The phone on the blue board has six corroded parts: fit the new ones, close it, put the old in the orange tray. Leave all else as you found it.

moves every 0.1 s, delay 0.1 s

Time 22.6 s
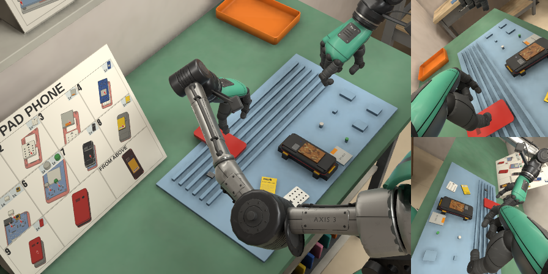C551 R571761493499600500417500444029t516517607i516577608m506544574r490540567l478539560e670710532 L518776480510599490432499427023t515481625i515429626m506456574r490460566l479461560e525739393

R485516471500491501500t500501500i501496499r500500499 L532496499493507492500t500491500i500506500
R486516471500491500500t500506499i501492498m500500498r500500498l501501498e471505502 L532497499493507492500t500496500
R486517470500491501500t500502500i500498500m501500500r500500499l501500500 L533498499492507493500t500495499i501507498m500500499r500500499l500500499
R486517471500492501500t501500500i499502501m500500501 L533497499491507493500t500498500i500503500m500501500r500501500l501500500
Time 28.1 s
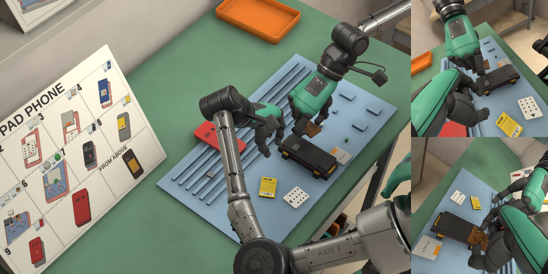C551 R554778481496600498420495440018t518524607i517568608m506545563r490542556l478542551e651718531 L532776457516598489445500417014t515474625i515433625m507456574r490460566l479461560e526744365

R489500559498524503500 L475500460506480511500
R489501558499524503500 L477500465505482510500
R489500558499524503500 L482500471504485509500
R489500558500524503500e508497501 L487500479502489506500
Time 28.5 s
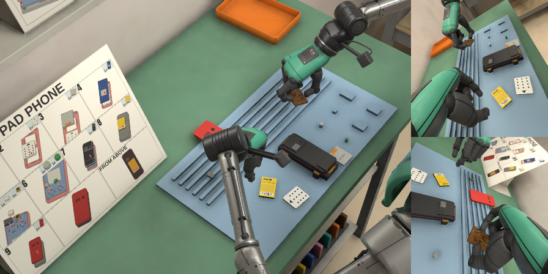C551 R549778505491600497405490470018t518524607i517568608m506545563r490542556l478542551e658718531 L522775444503600499467500405014t515474625i515433625m507456574r490460566l479461560e530736342

R489500558500524503500e504496501 L491500486501493504500
R489501558500524503500 L495501493500496502500
R489500559501524504500
R489500558501524504500 L500500500
